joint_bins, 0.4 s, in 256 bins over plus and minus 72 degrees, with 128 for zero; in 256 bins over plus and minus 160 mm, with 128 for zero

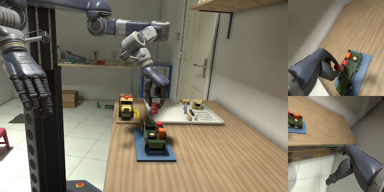R joints 80 40 -65 128 40 -98 16, 400 -288 203, 0 0 -100, 100 0 0, 96, tips 15 -12 123, 21 106 124, 4 106 125, -13 107 122, -28 104 102. L joints 27 88 -102 97 48 -75 88, 530 79 156, -1 1 -100, -99 -14 1, 9, tips 16 -30 124, 15 -62 125, 7 -44 63, -10 -42 56, -22 -41 51. Torso joints 631. Base. Camera 928 -538 387, -57 78 -27, 80 60 6

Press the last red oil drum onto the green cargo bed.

128 128 128 128 128 128 128 255 128 128 128 128 128 128 128 128 128 128 128 128 128 128 128 120 121 123 119 122 137 126 0 128 128 128 128 128 128 128 128 128 128 128 128 128 128 128 128 128 128 128
